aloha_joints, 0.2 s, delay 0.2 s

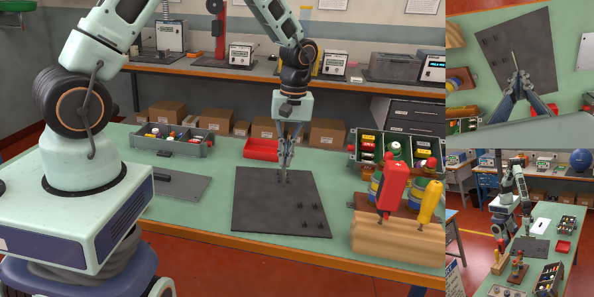R joints 40 34 -8 104 7 43 -60, 370 -355 137, 1 0 -100, -14 99 0, 2. Torso joints 445. Base. Camera -426 -371 555, 87 20 -45, 24 -97 3
[0.696, 0.589, -0.143, 1.811, 0.121, 0.742, -1.041, 0.01, 0.445, 0.000, 0.000, 0.000]

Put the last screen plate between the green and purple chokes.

[0.498, 0.530, -0.139, 1.881, 0.114, 0.738, -0.810, 0.00, 0.445, 0.000, 0.000, 0.000]
